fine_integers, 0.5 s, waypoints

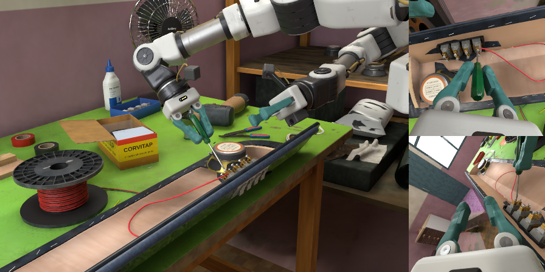R 353 275 169, 21 97 -13, 78 -25 -58, 22. L 460 329 127, -71 3 -71, 31 91 -28, 11. Camera -53 956 423, 59 -73 -35, -78 -62 -3
35342,27547,16928,-16612,-6367,-8496,2200,45986,32870,12694,-5169,-23077,1788,1109

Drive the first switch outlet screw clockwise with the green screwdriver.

35332,27567,16924,-16620,-6369,-8493,2200,45907,33182,12699,-14649,-19471,5863,0
